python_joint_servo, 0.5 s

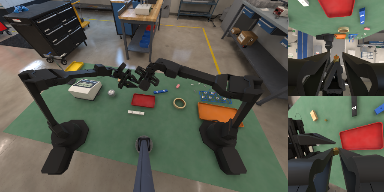R joints 60 21 71 4 59 -102, 333 21 1046, 19 45 -87, -29 -82 -49, 11. L joints 35 21 100 82 68 -118, 341 45 1027, -31 -90 -29, 94 -34 3, 26. Head 0 55. Camera -88 0 1508, 57 0 -82, 0 -100 0
right.servo_j([1.041, 0.369, 1.244, 0.070, 1.025, -1.775])
right.gripper.move(0.011)
left.servo_j([0.610, 0.361, 1.738, 1.440, 1.188, -2.062])
left.gripper.move(0.026)
head.move(0.000, 0.960)

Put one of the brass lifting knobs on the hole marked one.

right.servo_j([0.966, 0.250, 1.382, 0.059, 1.037, -2.007])
right.gripper.move(0.006)
left.servo_j([0.588, 0.258, 2.001, 1.478, 1.086, -2.197])
left.gripper.move(0.044)
